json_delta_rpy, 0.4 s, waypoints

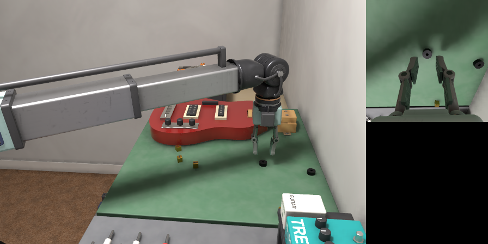R 478 -787 54, 0 1 -100, 0 -100 -1, 32. Base. Camera -322 -708 526, 88 16 -44, 16 -99 -5

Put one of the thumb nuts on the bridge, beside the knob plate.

{"arm": {"position": {"x": -0.2, "y": 0.0, "z": -37.3}, "rotation": {"roll": -0.1, "pitch": 0.1, "yaw": 7.3}}}
